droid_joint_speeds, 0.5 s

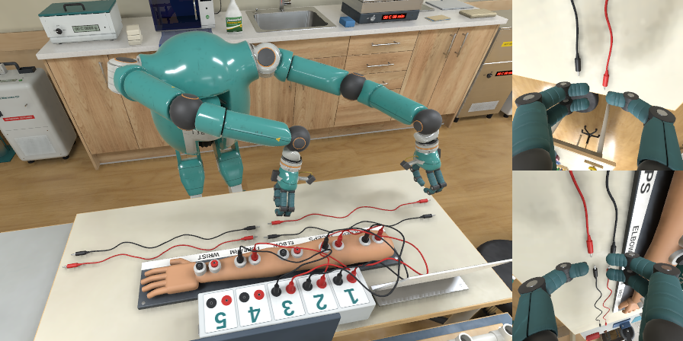R joints 119 1 -94 51 90 -86 84, 517 125 66, 19 -26 -95, 96 -13 23, 22, tips 0 -20 129, 12 19 131, -12 19 130. L joints 59 72 -22 60 63 -81 -10, 588 601 73, 25 17 -95, -97 12 -23, 21, tips 0 19 130, 12 -18 130, -12 -18 130. Torso joints 425. Base. Camera 1084 -121 780, -71 22 -67, 31 95 -1

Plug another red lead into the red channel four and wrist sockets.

[0.00, -0.01, 0.00, -0.01, 0.00, 0.00, 0.00, 0.83, 0.000, 0.000, 0.000, 0.000, 0.000, 0.000, 0.000, 0.000, 0.000, 0.02, -0.02, -0.02, -0.10, -0.02, 0.04, -0.10, 0.83, 0.000, 0.000, 0.000, 0.000, 0.000, 0.000, 0.000, 0.000, 0.000, 0.000, 0.000, 0.000, 0.000]
